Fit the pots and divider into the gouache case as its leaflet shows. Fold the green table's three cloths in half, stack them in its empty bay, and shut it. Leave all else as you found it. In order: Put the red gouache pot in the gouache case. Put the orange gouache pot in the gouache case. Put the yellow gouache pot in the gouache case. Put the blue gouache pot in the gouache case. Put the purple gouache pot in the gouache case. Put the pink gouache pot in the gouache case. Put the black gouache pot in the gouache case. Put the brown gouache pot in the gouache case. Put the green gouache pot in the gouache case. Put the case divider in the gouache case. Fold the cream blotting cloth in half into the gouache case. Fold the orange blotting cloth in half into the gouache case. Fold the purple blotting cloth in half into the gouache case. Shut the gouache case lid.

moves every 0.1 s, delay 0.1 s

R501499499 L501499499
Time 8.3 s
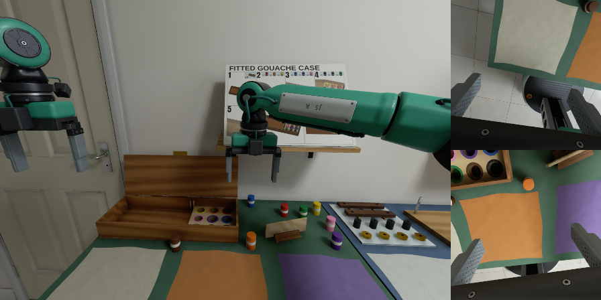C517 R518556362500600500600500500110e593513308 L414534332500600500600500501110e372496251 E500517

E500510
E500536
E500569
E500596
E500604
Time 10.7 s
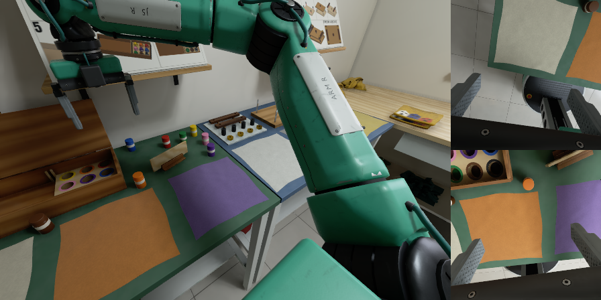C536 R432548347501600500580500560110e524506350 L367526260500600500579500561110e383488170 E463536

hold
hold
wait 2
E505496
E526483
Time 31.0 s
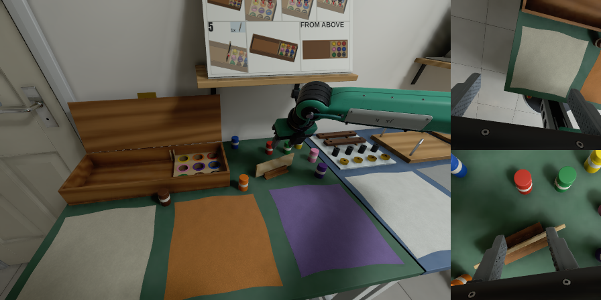C536 R548590379493589546599500516050e633534309 L394527314500600500598500522110e369488226 E488536

R498519525e489503513
R498518525e487502514
R498515521e488503513
R498509515
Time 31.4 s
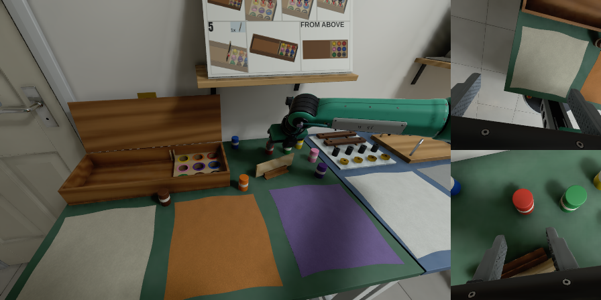C536 R547598390492587548599500516050e629535313 L394527314500600500598500522110e369488226 E488536

R500504507
R500500501
hold
hold
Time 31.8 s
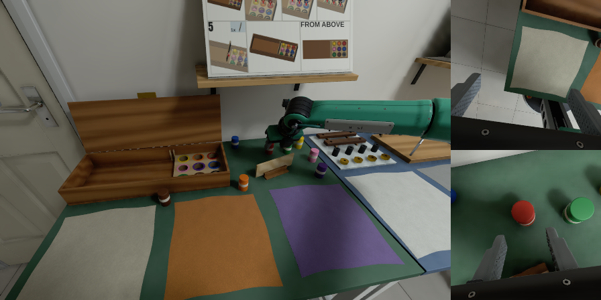C536 R547601394492587548599500516050e627536316 L394527314500600500598500522110e369488225 E488536

R499501503
R499503506
R498506510
R498507513501500500500
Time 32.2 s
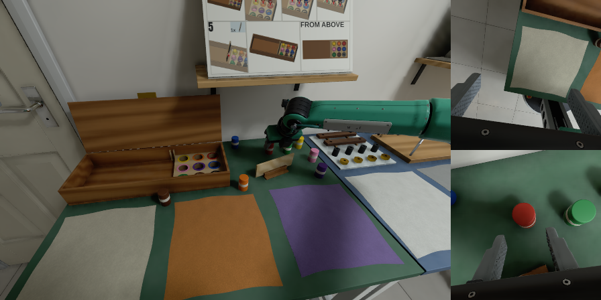C536 R547601395492587549599500516050e626536317 L394527314500600500598500522110e369488226 E488536

R498508515
R498508514
R498506511
R498504508
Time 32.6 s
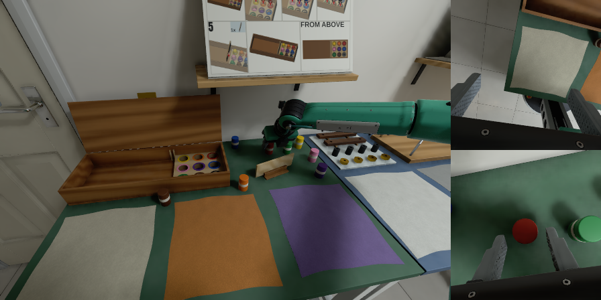C536 R546606401492587549599500516050e623538320 L394527314500600500598500522110e369488225 E488536

hold
hold
hold
R501499500501500500460
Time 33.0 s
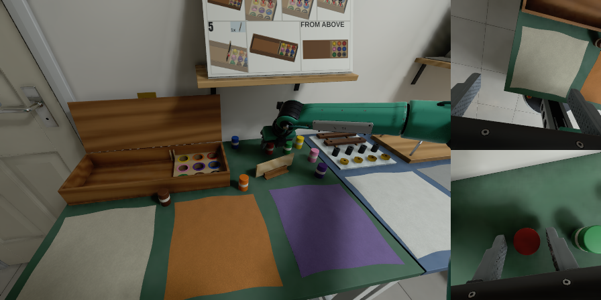C536 R545607403492587549599500516050e622538321 L394527314500600500598500522110e369488225 E488536

R501499500500500500460
R500499499500500500460
R500499499500500500490
R500499499500500500490
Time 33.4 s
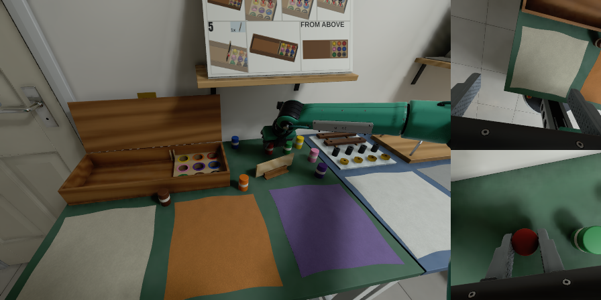C536 R545607404492587549599500516030e622538321 L394527314500600500598500522110e369488225 E488536

R500499499500500500490
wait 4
R499492494
R497484487
R491478478
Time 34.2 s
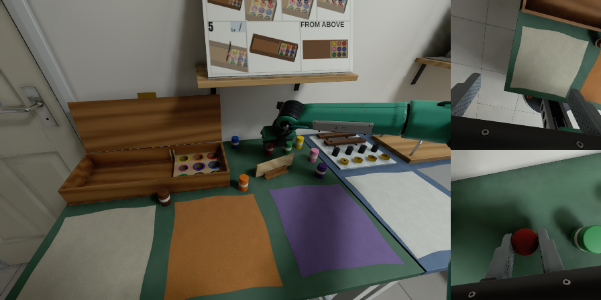C536 R545606403492587549599500516029e622538321 L394527314500600500598500522110e369488225 E488536

R485477472
R480478470e496485498
R476478471
R471479475
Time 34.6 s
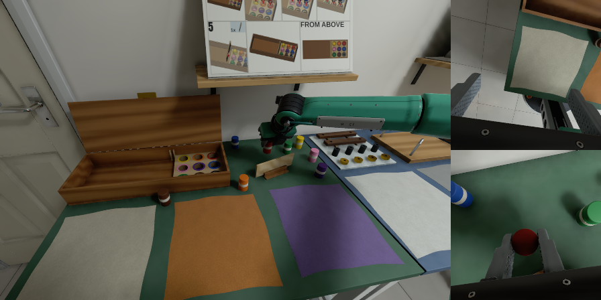C536 R540597393492586550599500516029e623534319 L394527314500600500598500522110e369488226 E488536

R467480480
R464481483
R463484484
R461490487e468486515
